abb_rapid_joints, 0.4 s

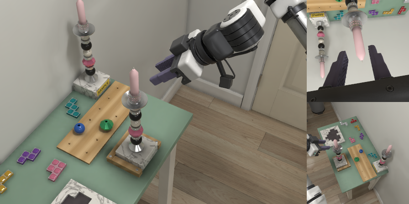R joints 38 113 -59 121 -99 96 -101, 681 192 358, 70 8 -71, -12 99 0, 36. Torso joints 562. Camera 447 782 977, 26 -61 -75, -92 -40 1
MoveAbsJ [37.7,112.8,-58.9,120.6,-99.2,96.2,-101.2], vmax, fine, tool0;
g_MoveTo 35.7;
Set_torso [562.3];

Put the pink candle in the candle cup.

Stop;
